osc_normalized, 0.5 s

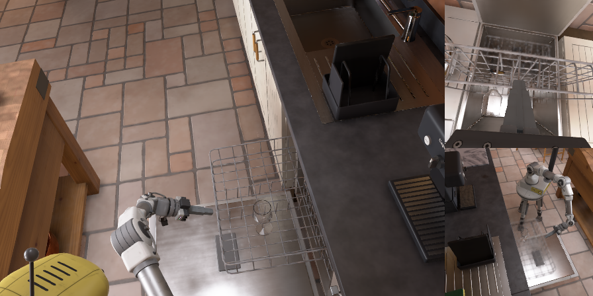R 467 395 75, 63 -52 -57, 64 77 0, 0. Camera -34 -260 1386, 45 47 -76, 61 -78 -12

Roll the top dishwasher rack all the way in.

[0.140, -0.139, -0.007, 0.000, 0.000, 0.000, 1.00]
